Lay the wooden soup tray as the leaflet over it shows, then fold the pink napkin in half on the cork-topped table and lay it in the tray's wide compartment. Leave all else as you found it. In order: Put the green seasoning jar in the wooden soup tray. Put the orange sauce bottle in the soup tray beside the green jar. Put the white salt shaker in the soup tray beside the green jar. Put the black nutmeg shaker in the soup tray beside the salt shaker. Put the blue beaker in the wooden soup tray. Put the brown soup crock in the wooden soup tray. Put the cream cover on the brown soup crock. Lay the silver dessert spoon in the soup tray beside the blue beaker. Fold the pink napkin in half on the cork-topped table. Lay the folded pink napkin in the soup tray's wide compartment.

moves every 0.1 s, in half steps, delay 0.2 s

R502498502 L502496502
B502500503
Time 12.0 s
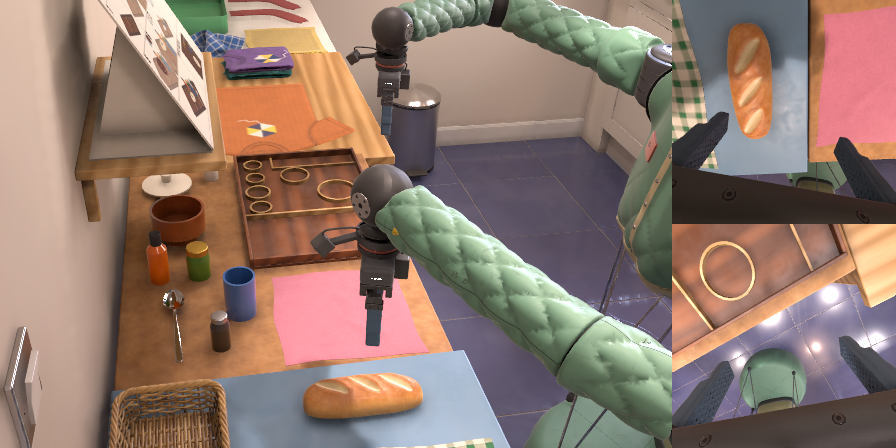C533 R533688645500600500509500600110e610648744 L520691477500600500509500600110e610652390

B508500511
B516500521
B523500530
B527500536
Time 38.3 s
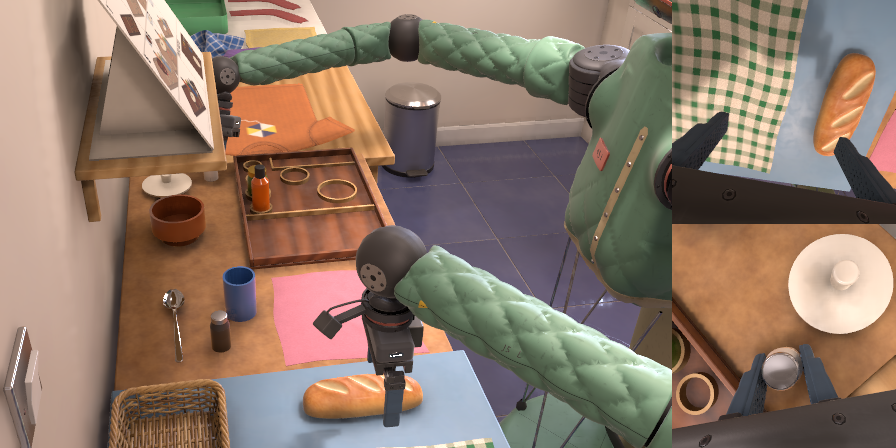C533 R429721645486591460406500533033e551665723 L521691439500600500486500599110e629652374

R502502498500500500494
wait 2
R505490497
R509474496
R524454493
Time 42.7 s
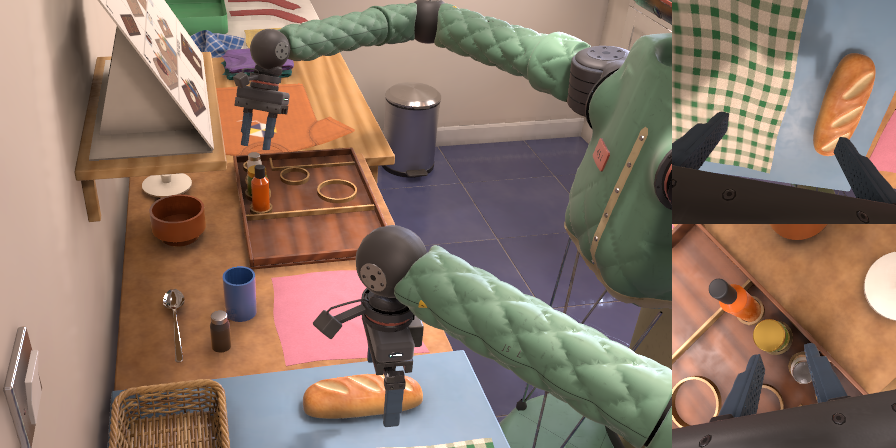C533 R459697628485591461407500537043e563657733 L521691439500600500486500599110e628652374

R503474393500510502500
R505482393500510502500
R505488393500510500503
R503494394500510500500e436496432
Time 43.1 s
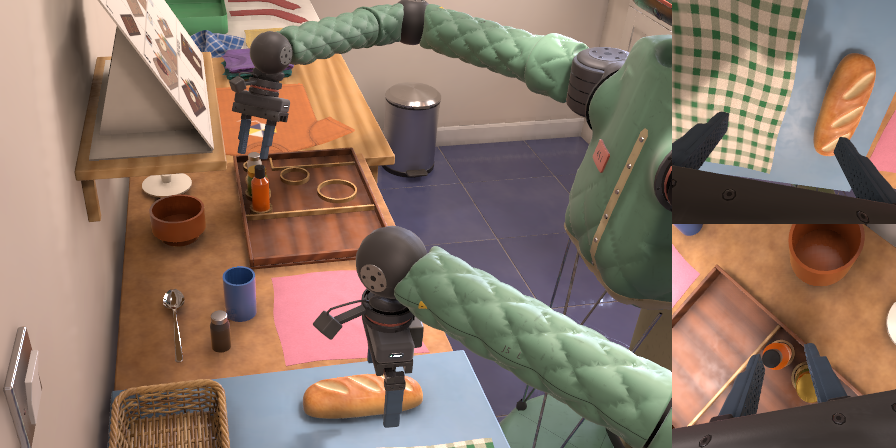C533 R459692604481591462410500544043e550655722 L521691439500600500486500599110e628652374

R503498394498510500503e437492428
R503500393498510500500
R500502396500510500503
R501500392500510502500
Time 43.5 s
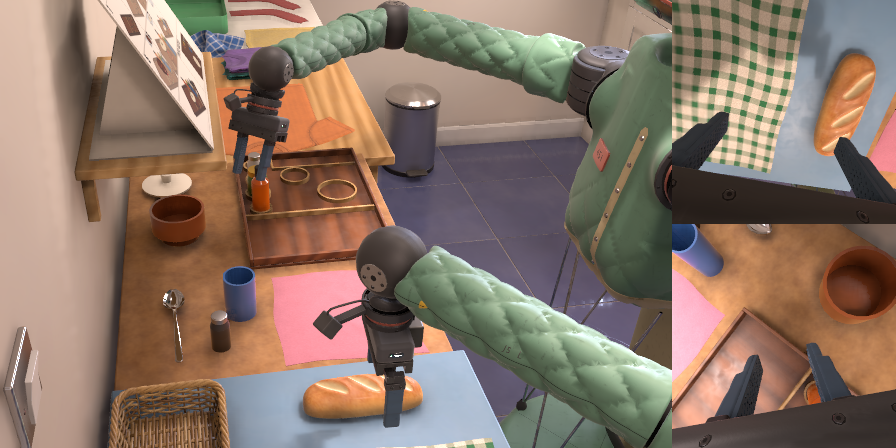C533 R460693581479591464414500551047e538653708 L521691438500600500486500599110e629652374

R500502396500512502503e444498413
R501502394500512500500
R499500394500510500503
R500504396500510502500
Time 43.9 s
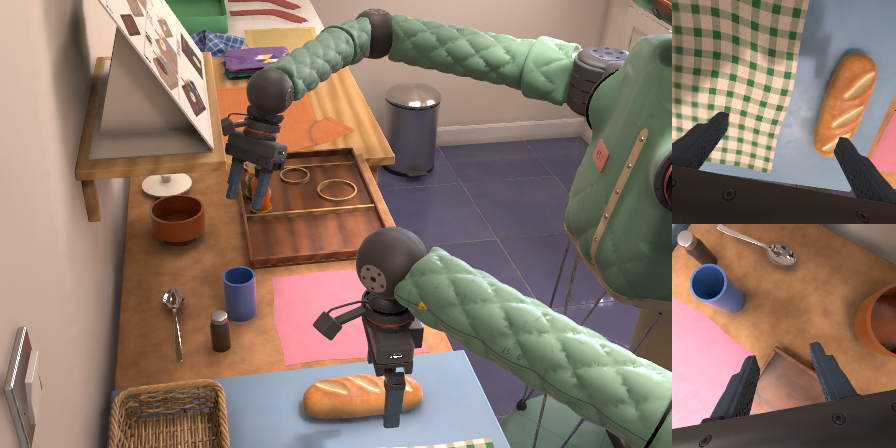C533 R459693556476591466419500558053e526652690 L521691438500600500486500599110e629652374

R500504398498510502503e458502404
R500506396498512500500e460500396
R500508396500512500500e463504391
R504516397500512502500e469508392
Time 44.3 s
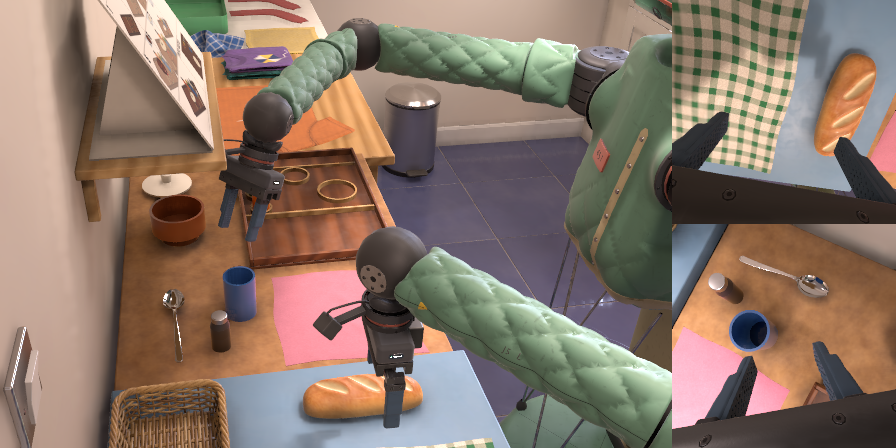C533 R459695532473591468424500565059e517651669 L521691438500600500486500599110e629652374

R506522401500512502503
R508532412500512500500
R506538428498512502500
R501536453498510502500
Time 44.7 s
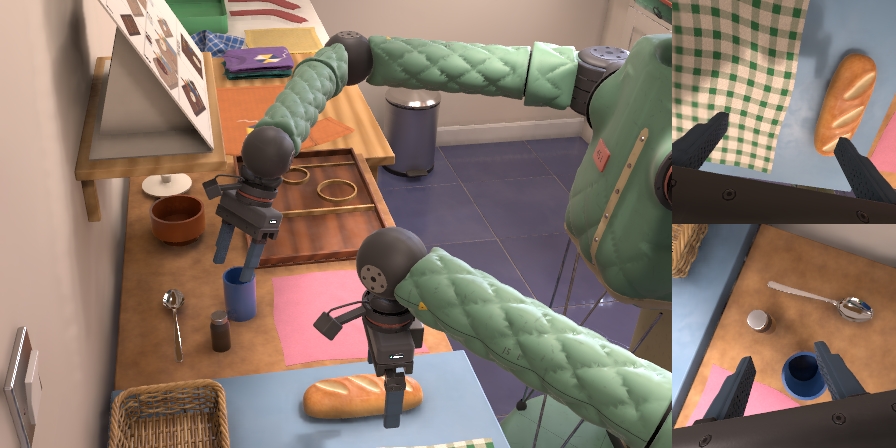C533 R459701510470591471430500571062e511653648 L521691438500600500486500599110e628652374

R497530473500508500500
R498516491
hold
R502496502
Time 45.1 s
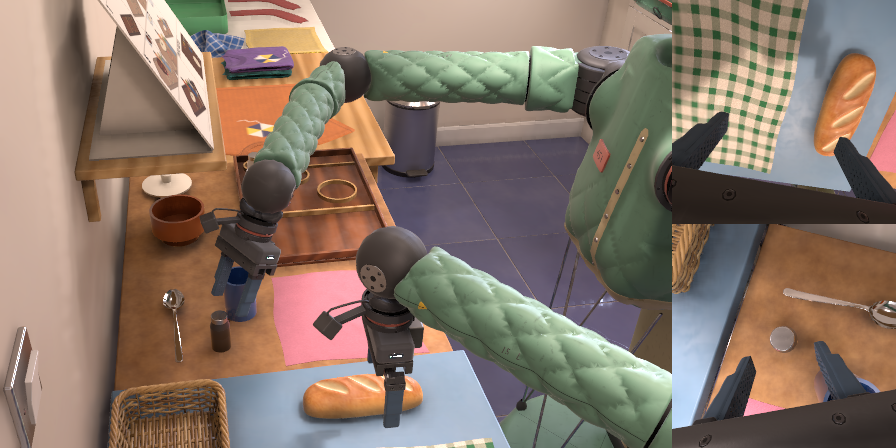C533 R459708503468591473434500575062e510657640 L521691438500600500486500599110e628652374

Re499502485
hold
hold
hold
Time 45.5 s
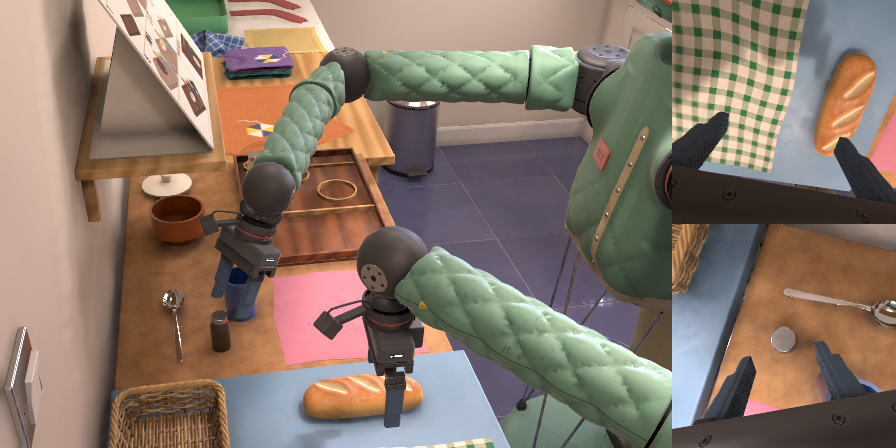C533 R459708502468591473434500575062e510656640 L521691438500600500486500599110e629651374

hold
hold
R503494505
hold
hold
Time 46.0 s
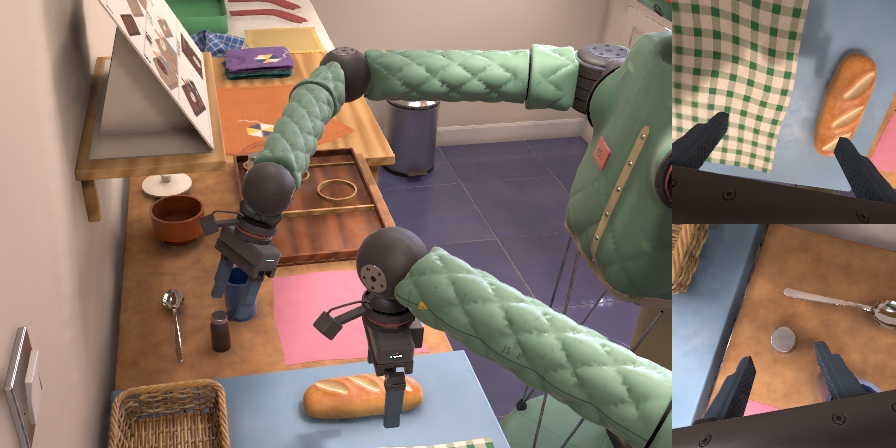C533 R459708503468591473434500575062e510656641 L521691438500600500486500599110e628651374

hold
R493518496
R486538489498500502488
R482548486
R482546486500500500484
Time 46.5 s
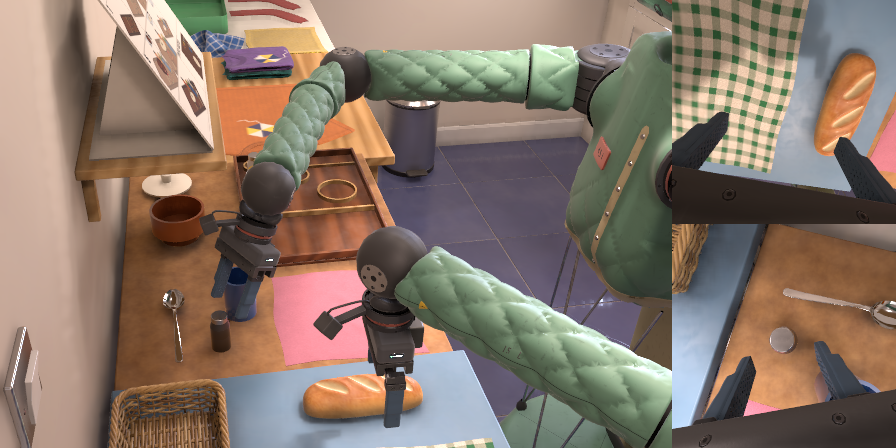C533 R458711502468591472434500575062e510659639 L521691438500600500486500599110e629651374

R486538489
R493524493e499514473
R498510498e500508482
hold
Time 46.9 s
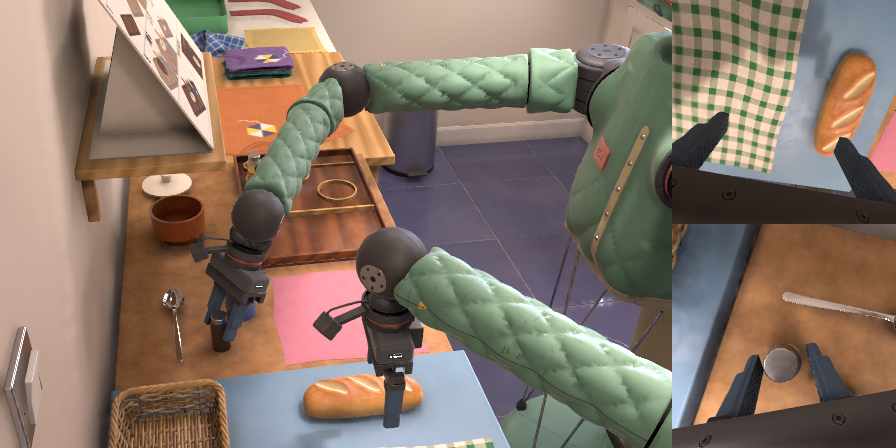C533 R454721499468591472434500575046e510663635 L521691438500600500486500599110e628651374

R502498502500500500483
hold
R502498502
hold
